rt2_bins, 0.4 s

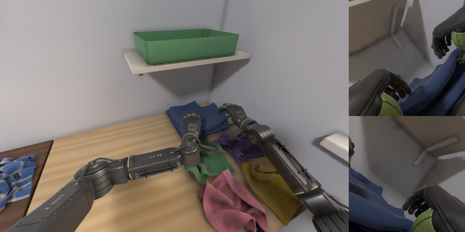R 662 -250 862, 69 20 -70, 67 21 71, 36, tips 15 21 124, 21 72 125, 4 73 125, -12 73 122, -28 75 109. L 592 -100 852, 70 -11 -71, -70 11 -71, 37, tips 15 -21 124, 21 -73 125, 4 -73 125, -13 -73 122, -28 -75 109. Base. Head 0 38. Camera 109 -2 1292, 79 0 -62, 0 -100 0

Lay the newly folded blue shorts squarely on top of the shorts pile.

0 112 122 130 128 128 128 159 128 128 128 128 128 128 128 128 128 128 128 128 128 128 128 111 124 131 128 128 128 158 128 128 128 128 128 128 128 128 128 128 128 128 128 128 128 128 128 128 128 128
